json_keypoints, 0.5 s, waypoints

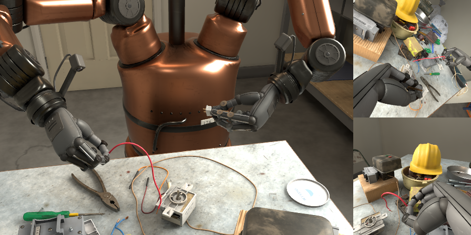R 600 -225 152, 4 72 -69, 100 -2 3, 0, tips 15 32 90, 16 43 91, 6 37 56, -8 35 50. L 526 -20 176, -41 -89 -19, -80 26 54, 0, tips 12 -34 104, 20 -43 106, 5 -43 105, -8 -36 48. Camera 1094 -199 519, -85 15 -51, 18 98 0
{"right": {"points": [595.6, -311.0, 235.3, 590.0, -224.4, 151.7, 609.9, -224.8, 152.3], "thumb": [14.8, 32.4, 89.8], "index": [16.0, 43.4, 91.1], "middle": [5.8, 36.8, 56.3], "ring": [-8.4, 34.7, 50.2]}, "left": {"points": [575.4, 86.4, 199.0, 517.8, -17.9, 181.8, 533.7, -23.0, 171.0], "thumb": [11.8, -33.6, 104.4], "index": [19.7, -42.8, 105.7], "middle": [5.0, -42.9, 105.1], "ring": [-8.4, -35.8, 47.6]}}

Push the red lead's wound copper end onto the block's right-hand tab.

{"right": {"points": [583.3, -309.9, 235.2, 580.4, -199.6, 187.1, 600.4, -200.7, 187.5], "thumb": [15.6, 35.2, 88.5], "index": [16.8, 40.4, 89.4], "middle": [5.7, 36.9, 55.0], "ring": [-8.4, 34.7, 50.3]}, "left": {"points": [574.5, 83.5, 183.3, 521.8, -24.5, 189.5, 536.6, -30.6, 177.5], "thumb": [11.9, -40.5, 102.0], "index": [18.9, -39.9, 104.6], "middle": [4.6, -39.7, 103.4], "ring": [-8.3, -35.8, 47.7]}}
